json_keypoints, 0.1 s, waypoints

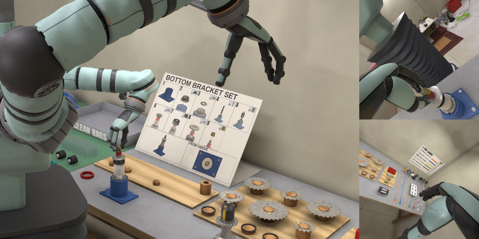R 331 -430 588, 0 0 -100, 100 0 0, 81, tips 13 -10 103, 18 89 104, 3 90 105. L 366 308 162, 0 1 -100, 83 56 0, 15, tips 12 -26 104, 20 -54 105, 6 -54 105. Base. Camera -165 -1240 858, 40 85 -35, 91 -41 5
{"right": {"points": [331.2, -430.4, 707.7, 280.8, -430.3, 587.8, 381.4, -430.2, 587.7], "thumb": [12.6, -10.3, 103.3], "index": [17.8, 89.0, 104.3], "middle": [3.4, 89.6, 105.3]}, "left": {"points": [365.9, 306.7, 281.9, 380.2, 317.6, 162.0, 351.3, 297.9, 161.8], "thumb": [12.2, -26.4, 103.9], "index": [20.4, -54.1, 104.9], "middle": [5.7, -53.8, 104.6]}, "base": [0.0, 0.0, 0.000]}

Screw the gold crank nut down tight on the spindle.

{"right": {"points": [331.1, -430.9, 707.6, 280.7, -430.7, 587.7, 381.3, -430.6, 587.6]}, "left": {"points": [365.3, 308.3, 281.7, 367.1, 327.1, 161.7, 363.3, 289.0, 161.7], "thumb": [12.3, -23.8, 103.9], "index": [20.4, -54.4, 104.9], "middle": [5.7, -55.4, 104.7]}, "base": [0.2, -0.1, 0.000]}
